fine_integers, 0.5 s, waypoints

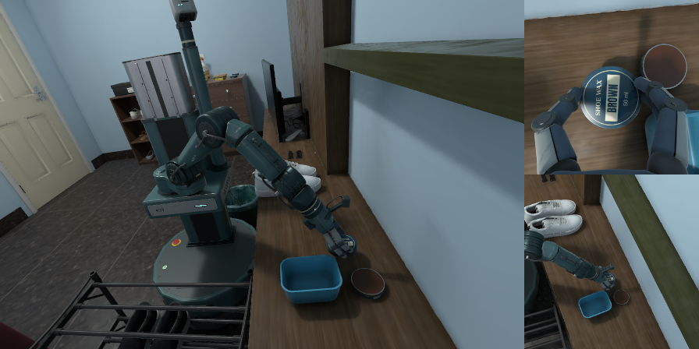R 359 553 57, 11 56 -82, 99 -10 7, 66, tips 0 -43 122, 10 33 123, -10 42 123. Camera 839 421 544, -88 -10 -47, -3 99 -15
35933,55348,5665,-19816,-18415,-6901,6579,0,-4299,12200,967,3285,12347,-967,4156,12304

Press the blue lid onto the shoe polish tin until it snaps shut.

40922,57059,5316,-21195,-17012,-7343,3844,0,-3111,12244,967,2379,12254,-967,2518,12239
